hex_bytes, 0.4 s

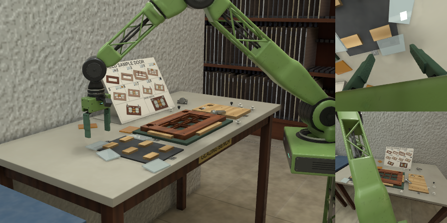R -265 445 1423, 0 100 0, -57 0 -82, 94. Base. Camera 497, 0 25 97, 100 0 0

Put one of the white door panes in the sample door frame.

7FB81881980080080018A800800800
